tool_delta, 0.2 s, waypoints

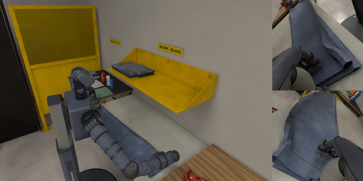R 160 1034 861, -6 100 7, -56 -9 82, 60, tips 15 9 125, 21 84 125, 4 84 125, -13 85 121, -27 87 109. L -445 1064 1631, 6 100 -7, -57 9 82, 41, tips 15 -11 124, 21 -67 126, 4 -68 125, -13 -65 122, -28 -70 109. Base. Camera 1832, 0 45 89, 100 -1 0

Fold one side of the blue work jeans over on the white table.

R500501500500500501500t500500500i500500501m500500500r500500500l500500500 L500501504500500500482t500499500i500508499m500505500r500506500l500505500 B500500501
